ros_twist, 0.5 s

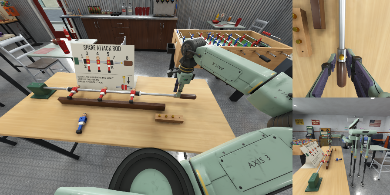R 662 -136 94, 0 1 -100, 100 2 0, 25. Base. Camera 235 8 494, 67 7 -74, 10 -99 0

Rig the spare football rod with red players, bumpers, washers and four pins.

twist: {linear: {x: -0.073, y: 0.036, z: 0.083}, angular: {x: 0.00, y: 0.02, z: -0.30}}
gripper: {position: 0.025}
cmd_vel: {linear: {x: 0.000, y: 0.000}, angular: {z: 0.000}}
